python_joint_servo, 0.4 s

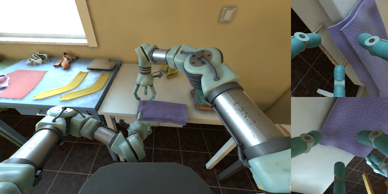R joints 103 -5 -123 44 -82 97 16, 606 3 869, -9 1 -100, -99 10 9, 55, tips 0 -36 146, 31 18 147, -31 18 146. L joints 70 18 -107 129 51 -131 -28, 487 23 797, 86 -9 -50, 50 -5 86, 57, tips 0 37 147, 32 -19 146, -32 -18 146. Torso joints 261. Base. Head 0 41. Camera 111 1 1304, 75 0 -66, 0 -100 0
right.servo_j([1.794, -0.083, -2.140, 0.762, -1.433, 1.691, 0.287])
right.gripper.move(0.055)
right.move_thumb(0.000, -0.036, 0.146)
right.move_index(0.031, 0.018, 0.147)
right.move_middle(-0.031, 0.018, 0.146)
left.servo_j([1.226, 0.320, -1.868, 2.253, 0.885, -2.281, -0.490])
left.gripper.move(0.057)
left.move_thumb(0.000, 0.037, 0.147)
left.move_index(0.032, -0.019, 0.146)
left.move_middle(-0.032, -0.018, 0.146)
torso.move(0.261)
base.move(0.000, 0.000, 0.000)
head.move(-0.001, 0.719)

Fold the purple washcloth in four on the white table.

left.servo_j([1.234, 0.320, -1.875, 2.238, 0.870, -2.252, -0.502])
left.gripper.move(0.066)
left.move_thumb(0.000, 0.041, 0.147)
left.move_index(0.036, -0.021, 0.146)
left.move_middle(-0.036, -0.020, 0.146)
head.move(-0.001, 0.721)
